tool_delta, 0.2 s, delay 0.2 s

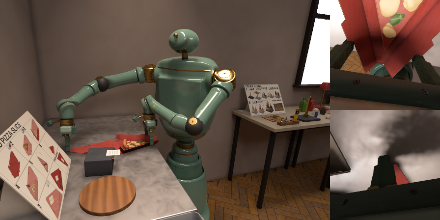R -479 486 930, 4 98 -21, -31 21 93, 0. L -76 474 1064, 0 100 0, -32 0 95, 107. Base. Camera 506, 1 27 96, 100 -3 0

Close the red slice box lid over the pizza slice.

R494495479499497501500 L503499500500501500501 B500500500
